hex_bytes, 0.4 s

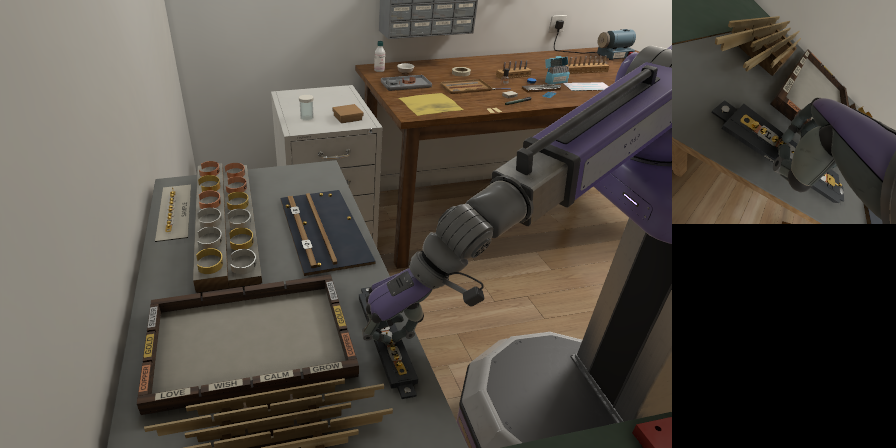R 84 640 587, 0 100 0, -98 0 -20, 0, tips 16 38 103, 20 55 102, 7 32 70, -8 28 65, -17 31 57. Base. Camera 652, -1 56 83, 100 1 0

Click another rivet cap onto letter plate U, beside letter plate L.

800800800800800800F4E80C7B97FD7E787F81480181C86D80880B84C7F27FC85E800800800
